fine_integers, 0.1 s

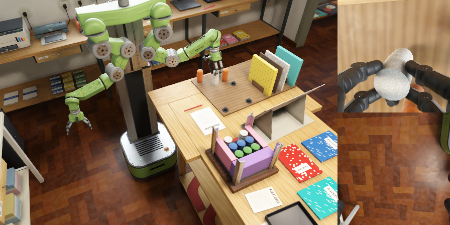R 128 -473 806, 2 -14 -99, 0 99 -14, 126, tips 18 -74 147, 18 74 147, -18 74 147, -18 -74 147. L 222 517 998, 25 0 -97, -97 1 -25, 25, tips 19 20 146, 18 -21 146, -18 -20 146, -18 21 147. Base. Camera 1455 -315 2070, -67 25 -70, 40 92 -6
12781,-47315,80593,-27,31104,-2113,12610,1842,-7389,14665,1842,7371,14671,-1842,7370,14671,-1842,-7372,14670,22150,51704,99844,-20768,20918,-2668,2499,1906,2018,14649,1842,-2080,14647,-1842,-2045,14584,-1842,2071,14677,0,0,0

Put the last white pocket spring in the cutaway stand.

12749,-47312,80613,-27,31110,-2110,12610,1842,-7381,14669,1842,7362,14675,-1843,7362,14675,-1843,-7362,14675,27691,50361,101104,-20725,20944,-2906,1036,1857,1117,14311,1842,-541,14131,-1842,-855,14188,-1842,657,14194,-2,-1,-2
